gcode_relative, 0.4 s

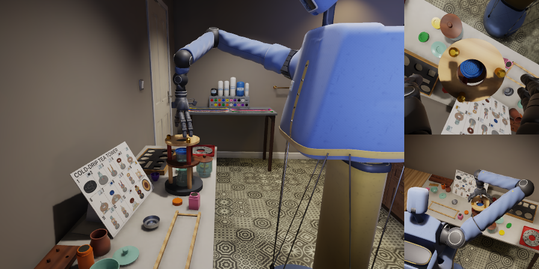R 655 -209 326, 0 1 -100, -35 94 1, 152, tips 0 -111 164, 15 109 165, -15 110 165. Base. Camera 517 1047 661, 2 -96 -27, -100 -2 -1

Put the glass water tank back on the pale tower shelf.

G91 G1 X-29.1 Y-38.5 Z37.3 A-0.1 B-0.4 C5.7 S152.3
M100 (thumb) 0.0 12.4 8.5
M100 (index) 0.0 -11.1 8.1
M100 (middle) 0.0 -12.9 8.9
